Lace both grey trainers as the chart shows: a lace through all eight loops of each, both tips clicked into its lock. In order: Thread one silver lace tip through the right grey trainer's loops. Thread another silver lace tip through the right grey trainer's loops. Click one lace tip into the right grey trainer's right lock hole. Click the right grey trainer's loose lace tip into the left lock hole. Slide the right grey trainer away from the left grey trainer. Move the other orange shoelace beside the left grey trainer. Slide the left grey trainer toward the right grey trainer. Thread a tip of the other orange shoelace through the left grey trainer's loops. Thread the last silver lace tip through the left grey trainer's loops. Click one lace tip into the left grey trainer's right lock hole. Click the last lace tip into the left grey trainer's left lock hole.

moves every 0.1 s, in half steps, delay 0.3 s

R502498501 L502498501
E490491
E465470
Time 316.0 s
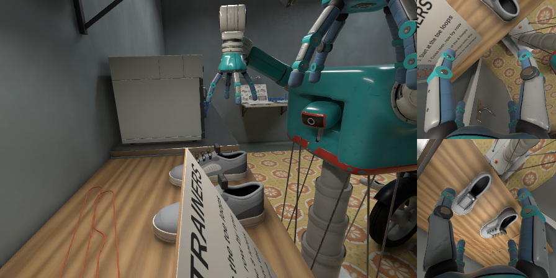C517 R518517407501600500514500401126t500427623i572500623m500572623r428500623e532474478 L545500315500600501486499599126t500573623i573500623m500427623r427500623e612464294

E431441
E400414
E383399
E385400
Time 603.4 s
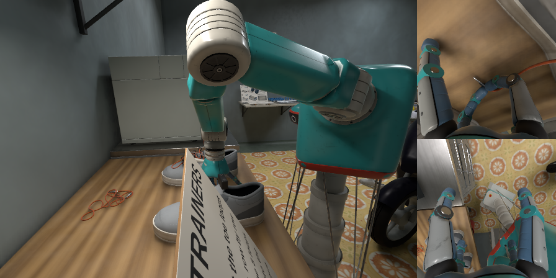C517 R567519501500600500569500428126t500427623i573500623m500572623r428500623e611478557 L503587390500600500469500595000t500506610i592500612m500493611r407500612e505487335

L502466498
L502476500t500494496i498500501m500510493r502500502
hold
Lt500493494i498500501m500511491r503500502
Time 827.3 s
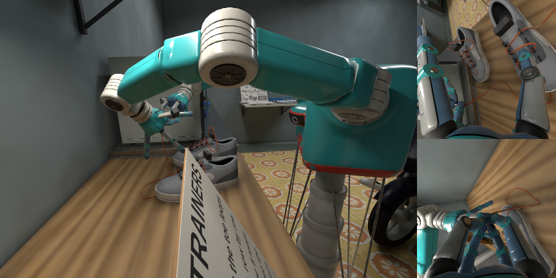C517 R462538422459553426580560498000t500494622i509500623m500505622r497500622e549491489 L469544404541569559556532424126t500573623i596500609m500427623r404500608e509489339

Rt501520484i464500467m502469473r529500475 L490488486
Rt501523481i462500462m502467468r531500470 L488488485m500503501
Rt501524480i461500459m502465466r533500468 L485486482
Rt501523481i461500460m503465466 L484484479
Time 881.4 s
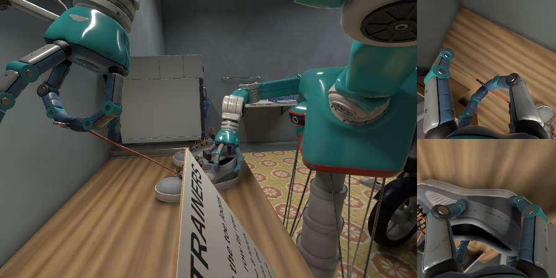C517 R510575407480591464590502457083t500450623i556500623m500547623r444500623e547520494 L461510302471590469406478526000t500506611i574500622m500494611r425500622e545479300

Rt501530494i449501486m510454484r535501495 L508522550497556484500e508500495
Rt501530494i449501486m510454484r535501495 L519548583497566480500
Rt501530494i449501486m510454484r535501495 L525558602497572478500t500491493m500513489
Rt501530494i449501486m510454484r535501495 L526564609499576474500
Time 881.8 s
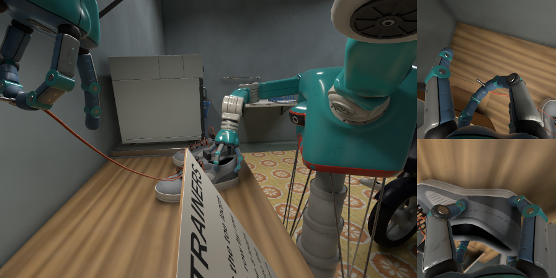C517 R510575407480591464590502457083t500450623i556500623m500547623r444500623e547520494 L458505298467591474414482547000t500506611i575500622m500494611r425500622e544478301

Rt501530494m510454484r535501495 L526562611499576474500t500490492m500516487
Rt501530494i449501486m510454484r535501495 L526562611499576474500t500488490m500518484
Rt501530494i449501486m510454484r535501495 L526564611499576474500t500486488m500520481e469490527
Rt501530494i448501486m510454484r535501495 L526566611501578475500t500485486m500522478
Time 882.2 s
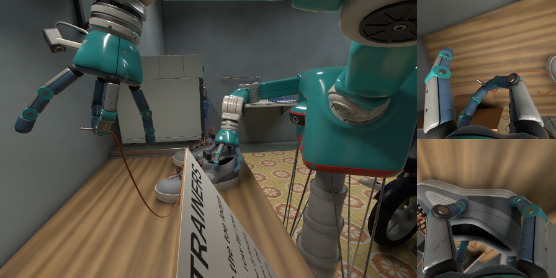C517 R510575407480591464590502457083t500450623i556500623m500547623r444500623e547520494 L463518320473596488448496585000t500506611i575500622m500494611r425500622e545479300

Rt501530494i449501487m510454484r535501495 L525564613499578474500t500484484m500524475
Rt501530494i448501486m510454484r535501495 L516568604498576476500t500485486m500522478
Rt501530494i449501487m510454484r535501495 L500570587499574480500
Rt501530494i448501486m510454484r535501495 L478574562500570487500t500487488m500520481
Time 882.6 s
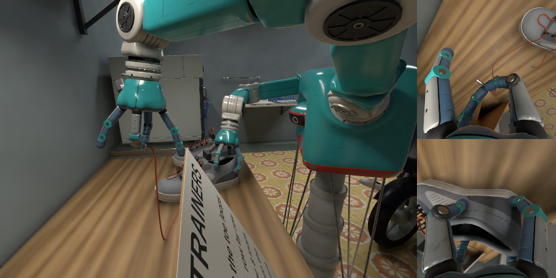C517 R510575407480591464590502457083t500450623i556500623m500547623r444500623e547520494 L469532344488599498503502600000t500506611i575500622m500493611r425500622e538477306

Rt501530494i449501486m510454484r535501495 L458576540500568494500t500490492i498500501m500516487r502500500e445526552
Rt501530494i449501486m510454484r535501495 L446580525501566498500t500492494m500513490e447534551
Rt501530494i449501486m510454484r535501495 L443580522500562500500t500491492i499500500m500515488r500500499
Rt501530494i448501486m510454484r535501495 L445578523499550502500t500489490i501500500m500517485r498500500
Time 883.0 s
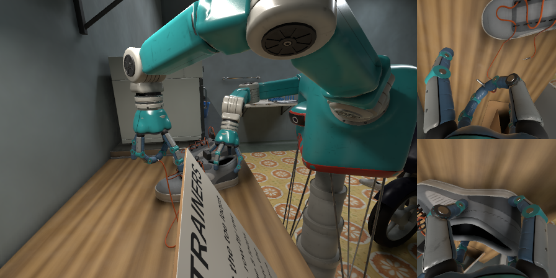C517 R510575407480591464590502457083t500450623i556500623m500547623r444500623e547520494 L465550362500600500559500581000t500506611i575500622m500494611r426500622e522481320

Rt501530494i449501486m510454484r535501495 L451574525499536502500t500487488m500519482r498500500
Rt501530494i449501486m510454484r535501495 L464558523502520501500t500486486m500521479
Rt501530494i449501486m510454484r535501495 L479536516t500485485m500523476
Rt501530494i449501486m510454484r535501495 L491516507499502502500
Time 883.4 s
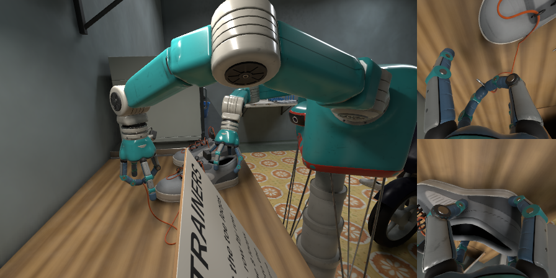C517 R510575407480591464590502457083t500450623i556500623m500547623r444500623e547520494 L455566366500600499583500555000t500506611i575500622m500494611r425500622e514489328

Rt501530494i449501486m510454484r535501495 Lt500488489i499500500m500519483r501500500
Rt501530494i449501486m510454484r535501495 Lt500491493i498500501m500514489r502500501
Rt501530494i449501486m510454484r535501495 Lt500492493m500512490
Rt501530494i449501486m510454484r535501495 Li500500499
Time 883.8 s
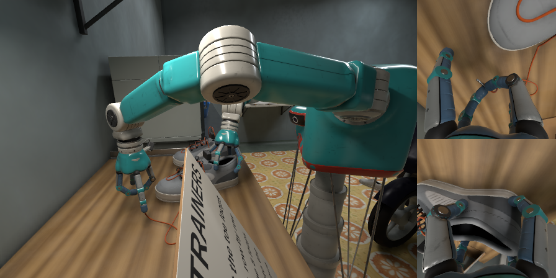C517 R510575407480591464590502457083t500450623i556500623m500547623r444500623e547520494 L450573369500600499587500550000t500506611i575500622m500494611r425500622e509496335

Rt501530494i449501486m510454484r535501495 Li501500499r499500499
Rt501530494i449501486m510454484r535501495
Rt501530494i449501486m510454484r535501495
Rt501530494i449501486m510454484r535501495
Rt501530494i449501486m510454484r535501495
Rt501530494i449501486m510454484r535501495
Rt501530494i449501486m510454484r535501495
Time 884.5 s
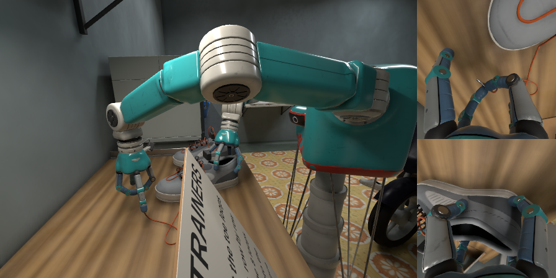C517 R510575407480591464590502457083t500450623i556500623m500547623r444500623e547520494 L450573369500600499586500550000t500506611i574500622m500494611r425500622e509496335

Rt501530494i449501486m510454484r535501495 L500502500
Rt501530494i449501486m510454484r535501495 L500516500
Rt501530494i449501486m510454484r535501495 L502534501
Rt501530494i449501486m510454484r535501495 L503552499
Rt501530494i449501486m510454484r535501495 L503554499
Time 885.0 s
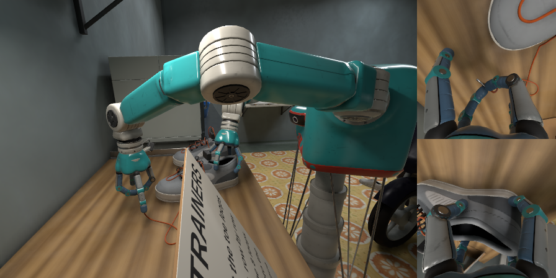C517 R510575407480591464590502457083t500450623i556500623m500547623r444500623e547520494 L450575369500600499586500550000t500506611i574500622m500494611r425500622e509497335

Rt501530494i449501486m510454484r535501495 L503540499
Rt501530494i449501486m510454484r535501495 L502520501t500495496m500508494
Rt501530494i449501486m510454484r535501495 L502506501t500499499m500502499
Rt501530494i449501486m510454484r535501495 Lt500501500m500499500
